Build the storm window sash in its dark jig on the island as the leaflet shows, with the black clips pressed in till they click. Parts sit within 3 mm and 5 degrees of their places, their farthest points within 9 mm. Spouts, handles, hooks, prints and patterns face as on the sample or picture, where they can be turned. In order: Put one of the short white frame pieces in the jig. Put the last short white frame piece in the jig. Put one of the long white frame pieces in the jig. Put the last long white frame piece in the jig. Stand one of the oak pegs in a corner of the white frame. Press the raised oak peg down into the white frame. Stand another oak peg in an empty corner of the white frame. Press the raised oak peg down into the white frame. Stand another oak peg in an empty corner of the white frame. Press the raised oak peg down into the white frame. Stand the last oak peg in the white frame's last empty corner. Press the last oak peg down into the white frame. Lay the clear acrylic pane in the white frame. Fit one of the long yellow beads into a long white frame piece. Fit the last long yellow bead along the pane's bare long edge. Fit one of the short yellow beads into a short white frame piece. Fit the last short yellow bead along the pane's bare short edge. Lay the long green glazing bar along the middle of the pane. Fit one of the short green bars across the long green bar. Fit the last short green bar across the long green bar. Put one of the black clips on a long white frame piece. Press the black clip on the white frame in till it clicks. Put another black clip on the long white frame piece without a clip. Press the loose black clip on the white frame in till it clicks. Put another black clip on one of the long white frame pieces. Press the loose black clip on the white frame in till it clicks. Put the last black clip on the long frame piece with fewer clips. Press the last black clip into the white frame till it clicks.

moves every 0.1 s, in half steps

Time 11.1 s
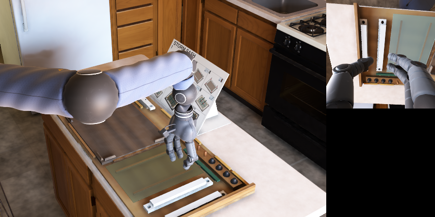C533 R520739541500600500447499585036t500470676i515529678m485529678e462623455

hold
R497496500
hold
hold
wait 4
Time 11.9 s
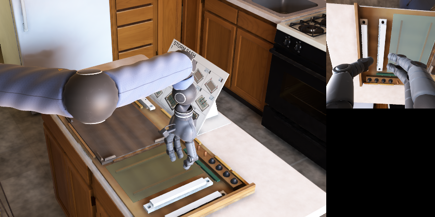C533 R520739541500600500447500585036t500470676i515529678m485529678e462623455

R496496502
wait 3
R496494502
R496498502
R496526502
R495560504e514540508
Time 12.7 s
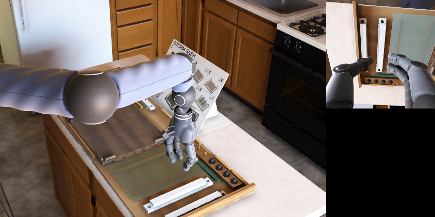C533 R520741542500600500447500585036t500470676i515529678m485529678e462624456

R493584502
R493594502
R493588502e514548508
R493572502e512552507
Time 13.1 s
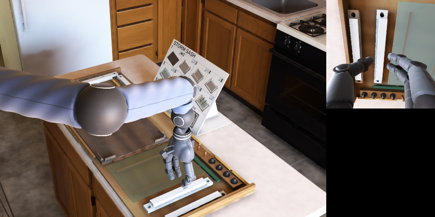C533 R520764543500600500447500585036t500470676i515529678m485529678e466634458

R492548501e508538506
R493528500e503526500
R496510502e501518498
hold
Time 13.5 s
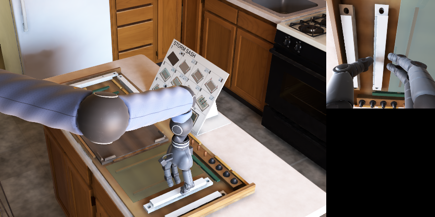C533 R519770543500600500447500585036t500470676i515529678m485529678e467639458

hold
hold
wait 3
R498504499
R497514498e501520498
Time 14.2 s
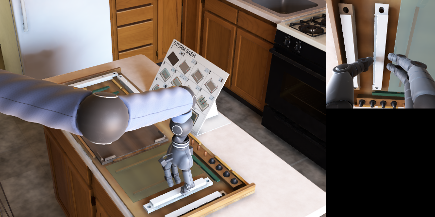C533 R519770543500600500447500585036t500470676i515529678m485529678e467640458

R497518498e501530496
R497516498
R497508500
hold
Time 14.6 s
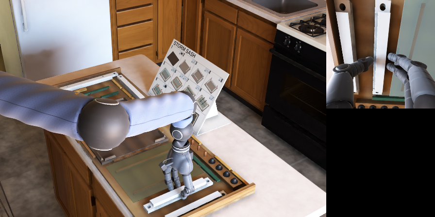C533 R519774542500600500447500585036t500470676i515529678m485529678e467644458

R496496502
Rt500504500i500496500m500496500
Ri500495500m500495500
Rt500504500i500495500m500495500
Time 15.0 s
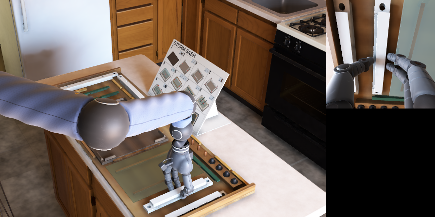C533 R519774542500600500447500585031t500472676i515526678m485526678e467644458

Rt500504500i500495500m500495500
Rt500504500i500495500m500495500
Rt500504500i500495500m500495500
Rt500502499i500498499m500498499
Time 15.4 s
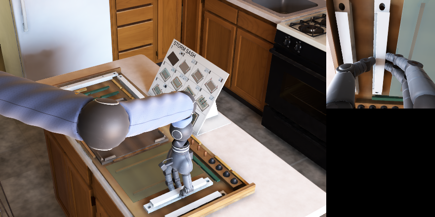C533 R519774542500600500447500585023t500476677i515522679m485522679e467644458

Rt500508497i500493497m500493497
Rt500515494i500489495m500489495
Rt500517493i500487495m500487495
Ri500488496m500488496
Rt500516494
hold
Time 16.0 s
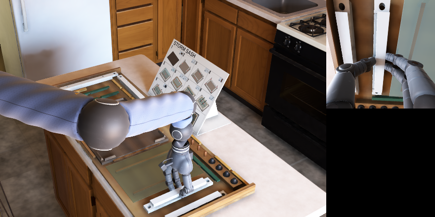C533 R519774542500600500447500585020t500477676i515520677m485520677e467644458

hold
R497486500
R496472502
R491454513
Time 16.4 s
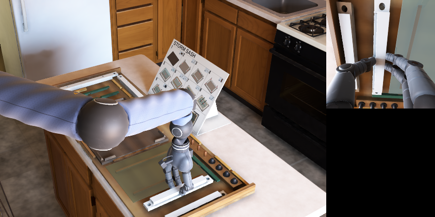C533 R519772542500600500447500585020t500477676i515520677m485520677e466643457

R480444527
R464456553500500500500
R449478577e522488538
R443492587e528486553
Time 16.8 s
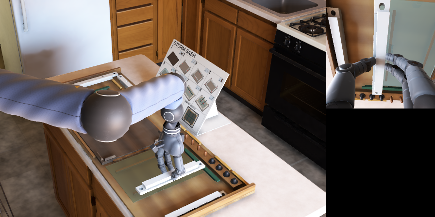C533 R512764553501600501447500585020t500477676i515520677m485520677e469640462

R442496589
R441496588
R439496587
R439496587e528494567
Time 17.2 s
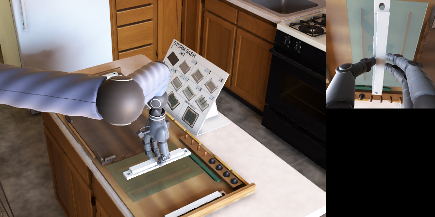C533 R498764576500600500447500585020t500477676i515520678m485520677e475638475

R442496589e528494573
R442496589e526494576
R441496588
R441496588
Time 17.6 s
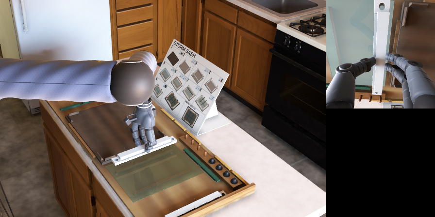C533 R486764593500600500447500585020t500477676i515520678m485520677e481636494

R441496588e520500581
R442496586e517500585
R441496588e515504585
R441498588e511504590
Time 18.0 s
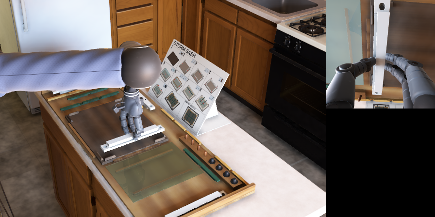C533 R472764615500600500447500585020t500477676i515520678m485520677e485636514

R442496589501500498500e507502592
R442496589e504506592
R442496586e501508590
R442496586e497506592
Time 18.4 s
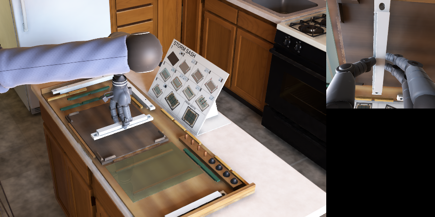C533 R459763634501600500447500585020t500477676i515520678m485520677e486636536

R441496588e493508594
R439496590e490506592
R441498588e485512595
R442498586e483512591
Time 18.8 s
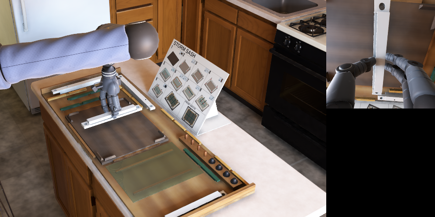C533 R446763654500600500447500585020t500477676i515520678m485520678e483637559

R442496589e479508589
R441496588e475506588
R443496585
R450500575
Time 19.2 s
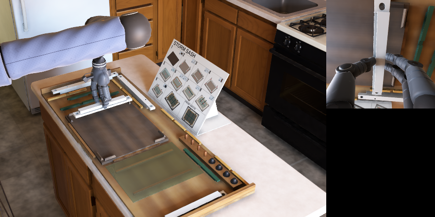C533 R434763673500600500447500585020t500477676i515520678m485520678e477638580

R458506561
R475514534
R489516512
R497510500
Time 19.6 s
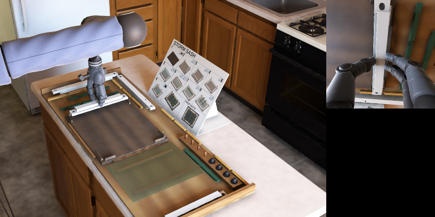C533 R430767680500600500447500585020t500477676i515520678m485520678e473642590

hold
hold
hold
hold
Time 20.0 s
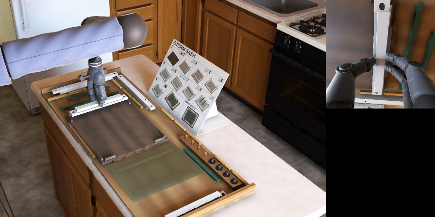C533 R430767680500600500447500585020t500477676i515520678m485520678e473642590

hold
hold
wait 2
R498498499
hold
